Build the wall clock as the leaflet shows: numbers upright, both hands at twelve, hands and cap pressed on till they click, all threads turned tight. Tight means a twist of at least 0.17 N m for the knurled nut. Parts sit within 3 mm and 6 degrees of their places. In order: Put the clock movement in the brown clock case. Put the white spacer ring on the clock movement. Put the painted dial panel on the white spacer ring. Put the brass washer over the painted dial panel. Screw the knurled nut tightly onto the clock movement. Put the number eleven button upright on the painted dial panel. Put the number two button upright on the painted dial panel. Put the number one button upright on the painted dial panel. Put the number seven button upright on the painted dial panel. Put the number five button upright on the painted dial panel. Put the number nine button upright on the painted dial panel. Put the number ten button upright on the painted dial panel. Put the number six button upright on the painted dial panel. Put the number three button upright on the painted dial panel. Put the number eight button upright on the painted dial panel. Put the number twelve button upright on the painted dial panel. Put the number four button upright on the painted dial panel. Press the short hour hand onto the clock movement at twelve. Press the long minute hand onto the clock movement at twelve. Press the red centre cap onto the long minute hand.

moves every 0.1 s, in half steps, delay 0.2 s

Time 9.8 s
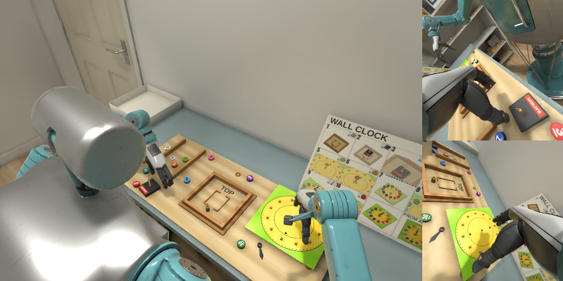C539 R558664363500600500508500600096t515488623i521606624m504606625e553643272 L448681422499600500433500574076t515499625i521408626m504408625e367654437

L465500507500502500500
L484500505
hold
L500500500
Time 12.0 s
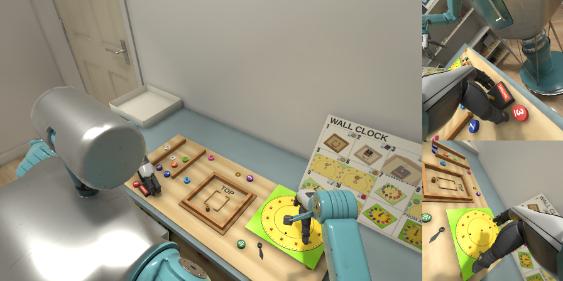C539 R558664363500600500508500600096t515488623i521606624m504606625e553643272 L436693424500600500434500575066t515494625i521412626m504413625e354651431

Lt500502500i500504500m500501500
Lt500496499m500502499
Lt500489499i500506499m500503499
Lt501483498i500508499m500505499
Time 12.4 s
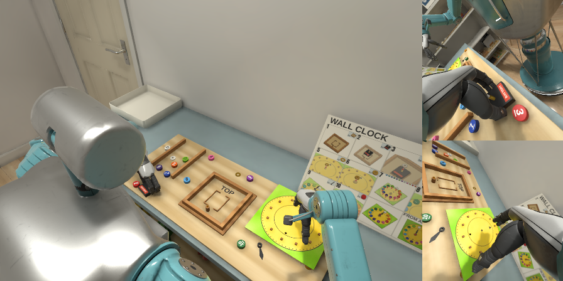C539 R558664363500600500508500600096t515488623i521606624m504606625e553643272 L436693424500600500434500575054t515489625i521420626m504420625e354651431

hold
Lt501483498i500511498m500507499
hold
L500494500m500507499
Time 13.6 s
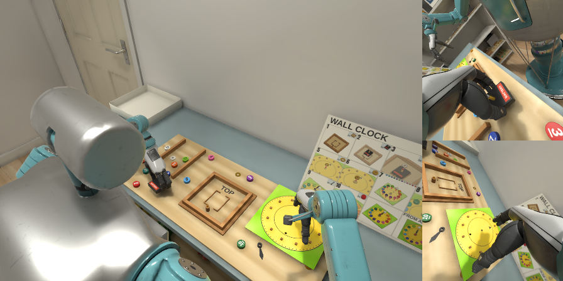C539 R558664363500600500508500600096t515488623i521606624m504606625e553643272 L451685420500600500432500573051t515487624i521421625m504421625e366656435

L615490469499490498500
L615496469499490498500
L615502472500490497500
L604508475502492499500
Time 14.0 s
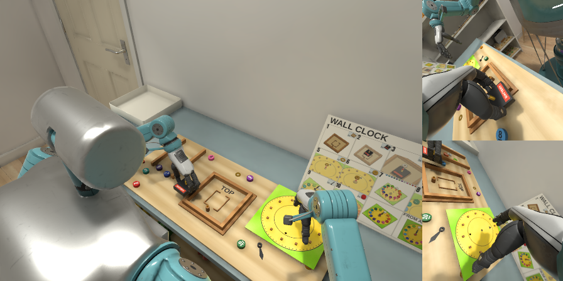C539 R558664363500600500508500600096t515488623i521606624m504606625e553643272 L475682414499600500427500568051t515487624i521421625m504421625e392661437

L586514477502492499500
L562520482500494497500
L538522491
L520520497
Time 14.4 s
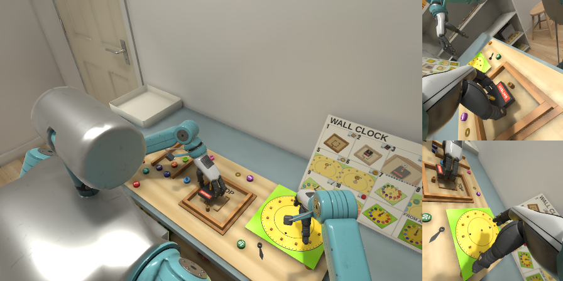C539 R558664363500600500508500600096t515488623i521606624m504606625e553643272 L496684408499600500423499564051t515487624i521421625m504421625e413661434

L507516499
hold
L500502500
L500500500500498500500
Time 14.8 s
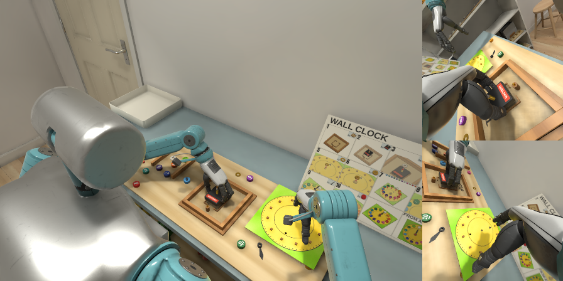C539 R558664363500600500508500600096t515488623i521606624m504606625e553643272 L500688408500600500423500563051t515487624i521421625m504421625e416663432

hold
hold
hold
L502506499
L500512497
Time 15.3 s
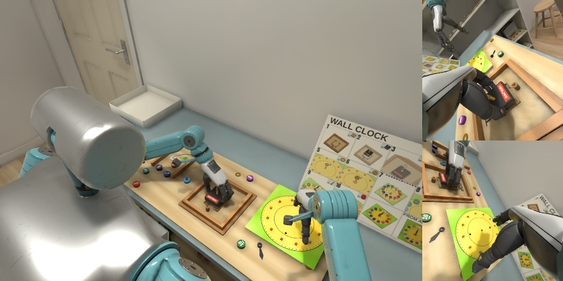C539 R558664363500600500508500600096t515488623i521606624m504606625e553643272 L500688408500600500422500563051t515487624i521421625m504421625e416663431

L500510497
L500504500502502499500
hold
L500500500500500500500
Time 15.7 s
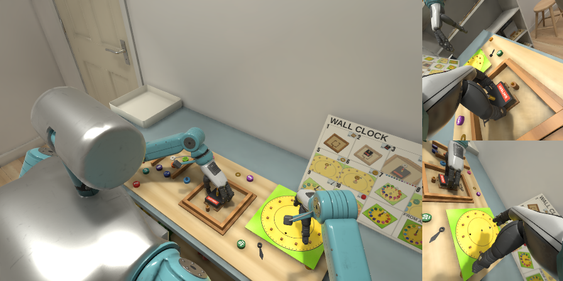C539 R558664363500600500508500600096t515488623i521606624m504606625e553643272 L500690407500600500422500563051t515487624i521421625m504421625e416664431

hold
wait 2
L502500499499504498500
L502502499
L500508500
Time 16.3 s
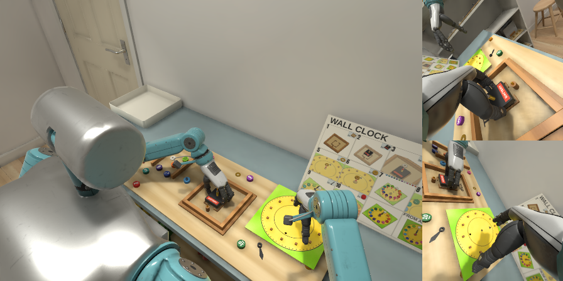C539 R558664363500600500508500600096t515488623i521606624m504606625e553643272 L500690407500600500422500563051t515487624i521421625m504421625e416664431

L500512500
L500512500
L500508500
hold
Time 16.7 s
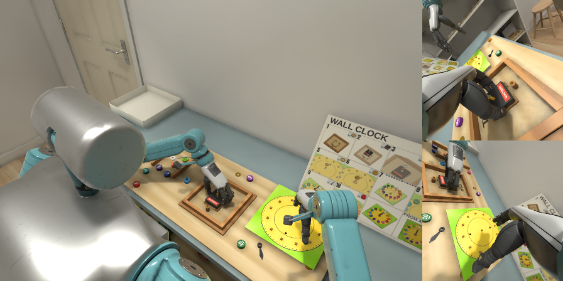C539 R558664363500600500508500600096t515488623i521606624m504606625e553643272 L500692407501600500424501564051t515487624i521421625m504421625e416664431

hold
Lt500489499i500507499m500504499
Lt500497500i500502500m500501500
Lt500501500i500499500m500499500
Lt500501500i500499500m500499500
Lt500502500i500498500m500498500
Lt500502500i500498500m500497500
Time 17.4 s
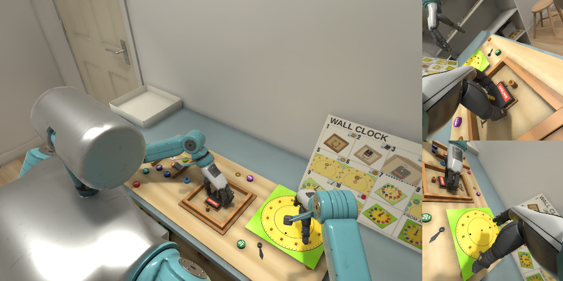C539 R558664363500600500508500600096t515488623i521606624m504606625e553643272 L500692407501600500423501564054t515489624i521420625m504420625e416665430

Lt500503500i500497500
Lt500501500
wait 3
Lt500499500
L500498500
L500496500
L500494500
L500488500
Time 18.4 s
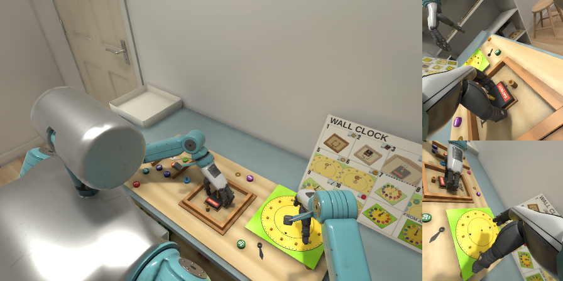C539 R558664363500600500508500600096t515488623i521606624m504606625e553643272 L500692407501600500423501564059t515490624i521416625m504417625e415665430

L498480501
L496468505
L491456512
L480448526
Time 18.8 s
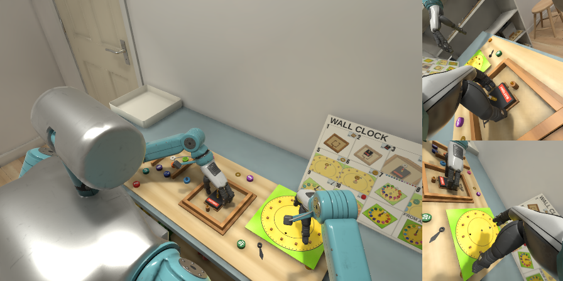C539 R558664363500600500508500600096t515488623i521606624m504606625e553643272 L500690407501600500424501564059t515490624i521416625m504417625e416664431

L471450538
L472462539
L479476529
L489488516
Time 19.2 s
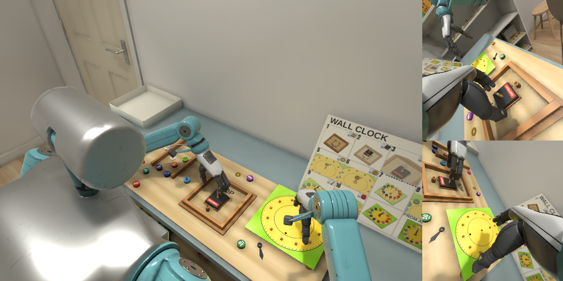C539 R558664363500600500508500600096t515488623i521606624m504606625e553643272 L496680412501600500423501564059t515490624i521416625m504417625e414659435

hold
hold
hold
hold
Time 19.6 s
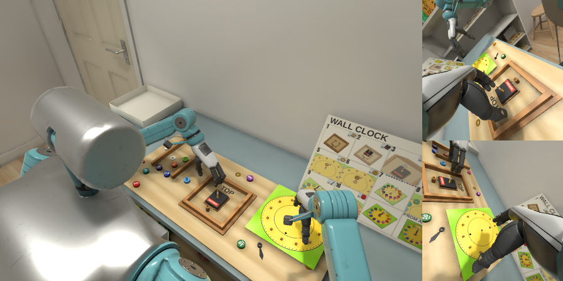C539 R558664363500600500508500600096t515488623i521606624m504606625e553643272 L493677416501600500423501564059t515490624i521416625m504417625e412658437

Lt500503501i499495501m500507498
Lt500511501i498488501m501526486
Lt500517500i496482499m501536467
Lt500518498i495485498m502528459
Li496491497m501514465
Li498497499m501504482
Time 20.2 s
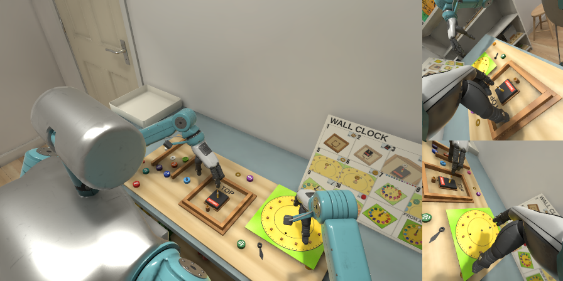C539 R558664363500600500508500600096t515488623i521606624m504606625e553643272 L493677416501600500423501564063t515501626i519404626m505443610e412657437

Lm500501492
Li500497499
Lm500500499
hold
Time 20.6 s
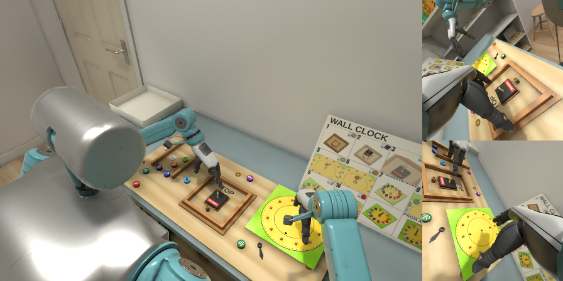C539 R558664363500600500508500600096t515488623i521606624m504606625e553643272 L493677416501600500423501564070t515512623i515396624m506456575e412657437

hold
L493502508500494500500t500492501i500504501
L485504519500484500500t500486501i500509501
L474504535500472500500t500485499i500513501
L464506548498462501500t500488494i500510499
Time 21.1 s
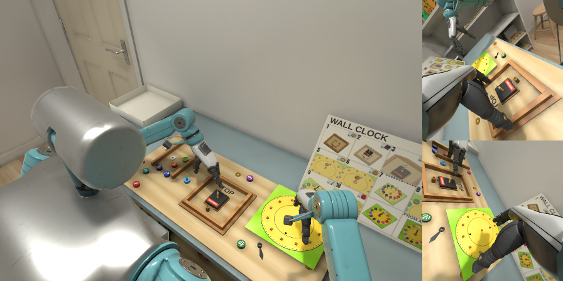C539 R558664363500600500508500600096t515488623i521606624m504606625e553643272 L492677417501600500421501562065t515508624i515399625m506456574e411658437

L450508566498450501500t500489488i500510491
L438510580501440502500t501489484i501512483
L435512586501434502500t501490488i501511484
L435512586500432500500t500494493i501510490
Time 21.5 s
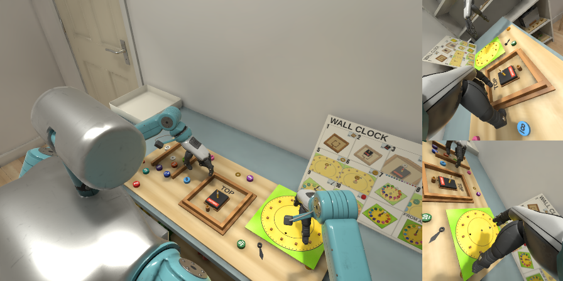C539 R558664363500600500508500600096t515488623i521606624m504606625e553643272 L484678429500600499406500534039t515490616i515415621m506456574e399659438

L435514586500432500500i500503497
L435514586500434500500t500495499i500504499
L435516586501434502500t500498500i500501500
L436516585501434502500t500496499i500504499m500500498
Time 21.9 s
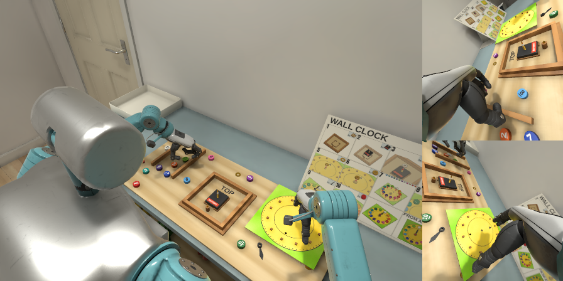C539 R558664363500600500508500600096t515488623i521606624m504606625e553643272 L469681448500600499401500485026t516482606i516426607m506456574e381659438

L447516572501444502500t500498500i500502500m500501500
L457516556501456502500t500499500i500503500m500500499
L471514538501470502500t501501501i500500501m500500501
L484512522502482499500t501499500i500501500
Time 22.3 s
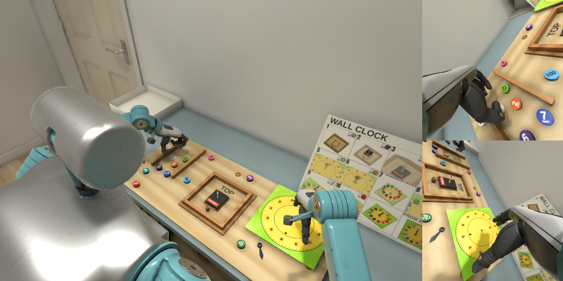C539 R558664363500600500508500600096t515488623i521606624m504606625e553643272 L457684464500600499417500444020t516478606i517429607m506457574e370657436

L495508509t501500500i500499500
hold
L500500500
hold
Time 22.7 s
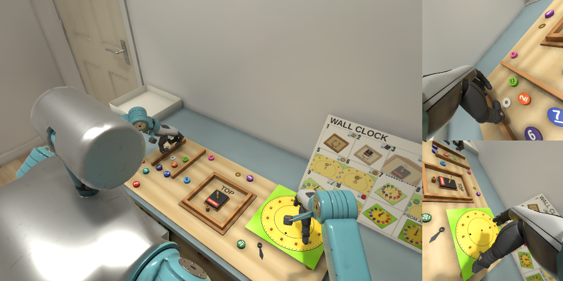C539 R558664363500600500508500600096t515488623i521606624m504606625e553643272 L454686468500600500424500435020t517478606i517429607m506456574e367658435

hold
L498512497
L496528495500500503500
L496540495
L496546495
L498542497
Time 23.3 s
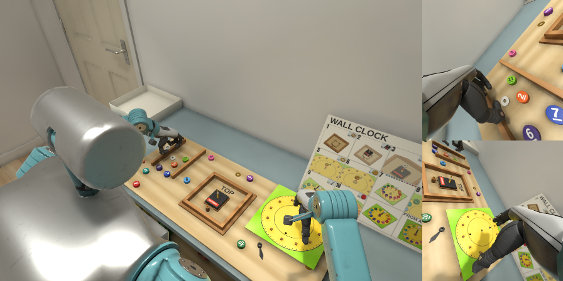C539 R558664363500600500508500600096t515488623i521606624m504606625e553643272 L453689468500600500424500435020t517478606i517428607m506456574e367658434

L497532500
L500522500
L500512500
hold
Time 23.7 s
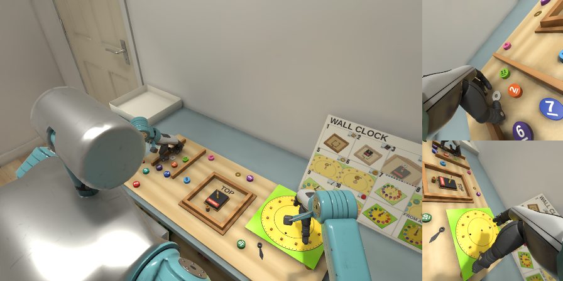C539 R558664363500600500508500600096t515488623i521606624m504606625e553643272 L453698467499600500424499435020t517478606i517428607m506456574e365661432

L500502500
hold
hold
hold
hold
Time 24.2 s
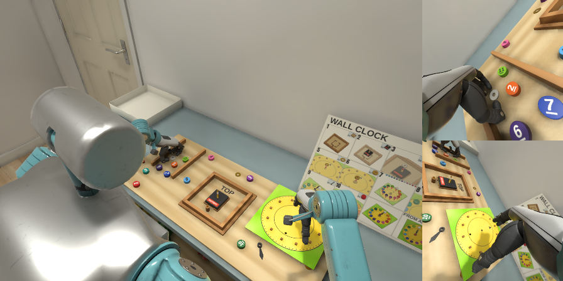C539 R558664363500600500508500600096t515488623i521606624m504606625e553643272 L453699467499600500424499435020t517478606i517429607m506456574e365662431

L500502500
Li500500501
hold
L500502500
hold
hold
Lt500495500i500505500
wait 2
Lt500498500i500505500
Lt500498500
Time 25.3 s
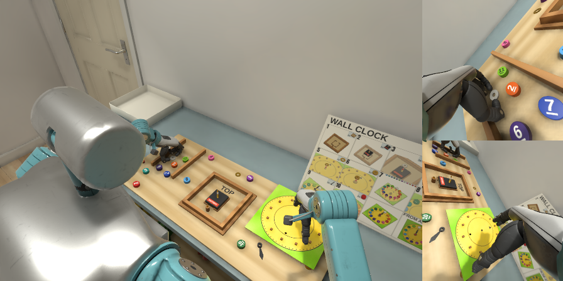C539 R558664363500600500508500600096t515488623i521606624m504606625e553643272 L453699467499600500424499435014t517474606i517433607m506456574e365662431

Lt500498500i500504501
L500502500t500497500i500504501
Lt500497500i500504501
Lt500500499i500501499
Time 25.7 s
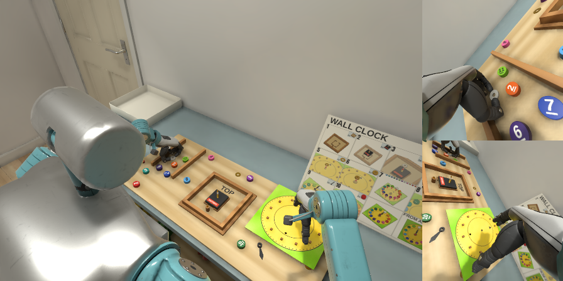C539 R558664363500600500508500600096t515488623i521606624m504606625e553643272 L453699467499600500424499435010t517471606i518437608m506456574e365662431

Lt501498498i501503498m500500498
Lm500500497
Lt501497499i501504499m500500497
Lm500500497
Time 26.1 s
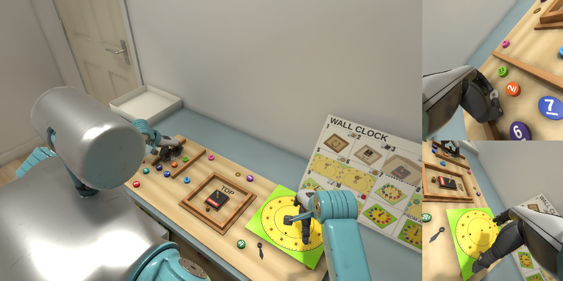C539 R558664363500600500508500600096t515488623i521606624m504606625e553643272 L453699467499600500424499435009t518471606i518437607m506456573e365662431

Lt499498499m500500497
Lm500500497
L500498500
L500492500
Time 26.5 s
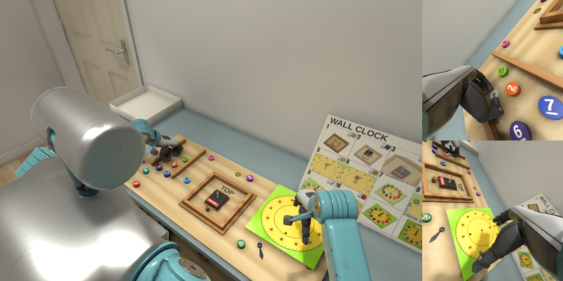C539 R558664363500600500508500600096t515488623i521606624m504606625e553643272 L453699467499600500424499435008t518470606i518437608m506456569e365662431

L503482498
L505470494t500497499i501505498m500500498
L515464481t500495498i501507497
L533464462m500500497
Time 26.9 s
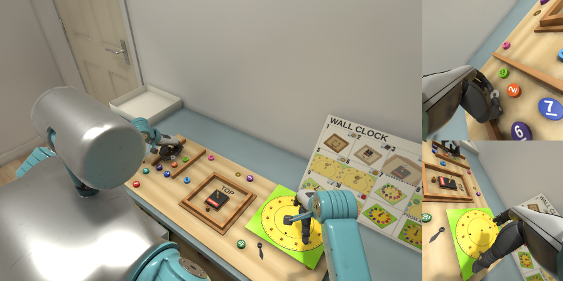C539 R558664363500600500508500600096t515488623i521606624m504606625e553643272 L453697467499600500424499435008t518470606i518437608m506456568e366661432

L554468438500502500500
L569472416500504500500
L578476404500504500500t500494497i501507497m500499498
L581480402500504500500
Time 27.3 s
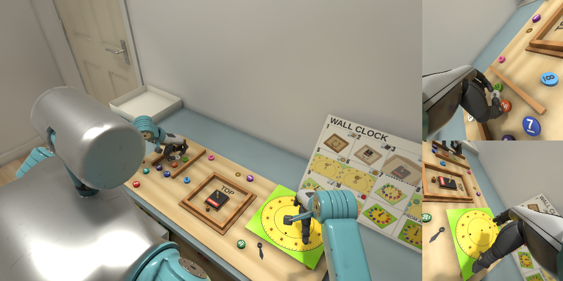C539 R558664363500600500508500600096t515488623i521606624m504606625e553643272 L461690457499600500423499436008t518470607i518438608m506456565e372662433

L582482404500504500500
L582486404500504500500
L581488402499506498500
L580490400
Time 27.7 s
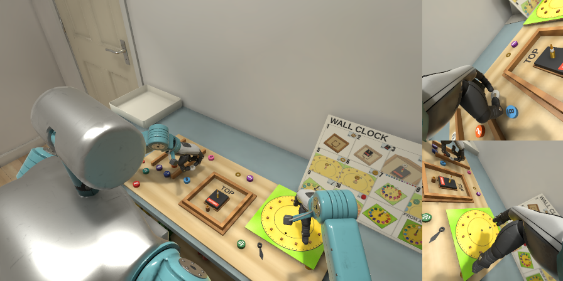C539 R558664363500600500508500600096t515488623i521606624m504606625e553643272 L479685436499600500422500438008t518470607i518438608m506455563e392668432

L574492410500504500500
L563494424e577492476
L546496445e552482492
L529498465499502498500e532482498
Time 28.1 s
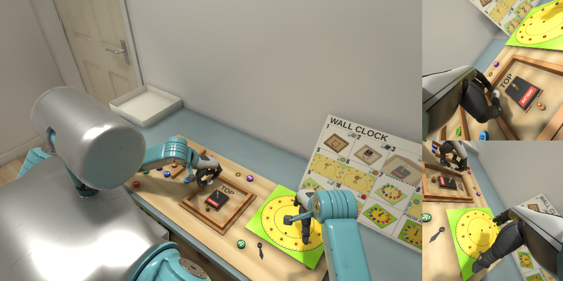C539 R558664363500600500508500600096t515488623i521606624m504606625e553643272 L495683416499600500420499440008t518470607i518438608m506455563e414671426

L515500481e516490501
L507500492
hold
hold
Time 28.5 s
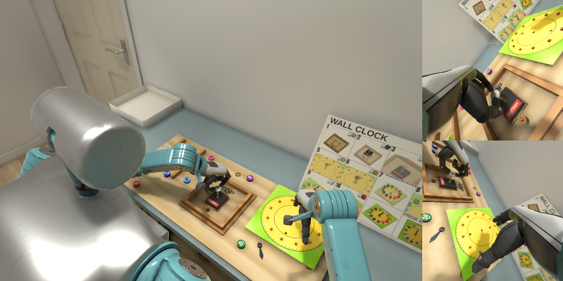C539 R558664363500600500508500600096t515488623i521606624m504606625e553643272 L501683409500600500419500441008t518470607i518438608m506455563e422667425

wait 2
L498502501
L497506502503500500500
L496510501
L497512500
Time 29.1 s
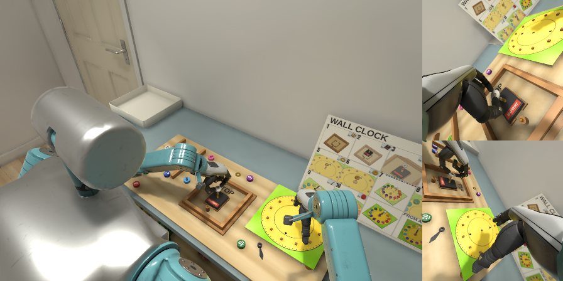C539 R558664363500600500508500600096t515488623i521606624m504606625e553643272 L501683410500600500419500441008t518470607i518438608m506455563e422667425

L500512500
L501512502
L500512500
L500510500
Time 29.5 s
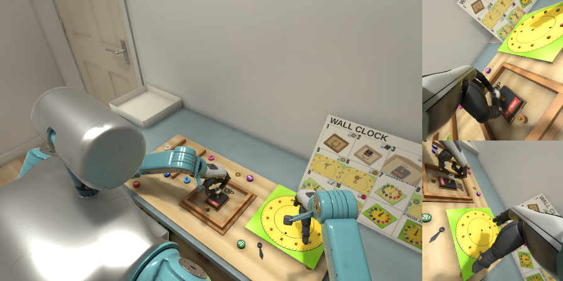C539 R558664363500600500508500600096t515488623i521606624m504606625e553643272 L500686410500600501419500441008t518470607i518438608m506455563e421668425

L500510500
L500512500
L500512500
L500512500
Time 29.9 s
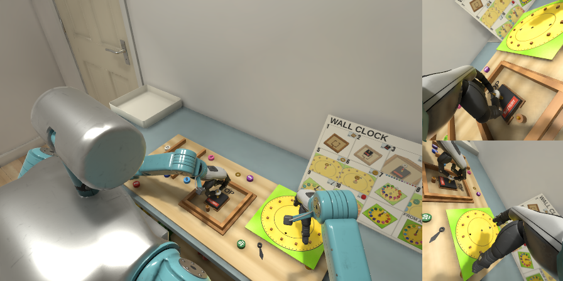C539 R558664363500600500508500600096t515488623i521606624m504606625e553643272 L500688410500600501419500441008t518470607i518438608m506455563e420669424

L500512500
L500512500
L500512500
L500512500
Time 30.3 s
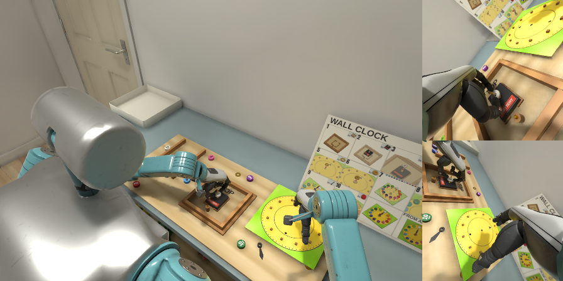C539 R558664363500600500508500600096t515488623i521606624m504606625e553643272 L500691410500600501419500441008t518470607i518438608m506455563e419670424

L500512500
L500510500
L500508500
hold
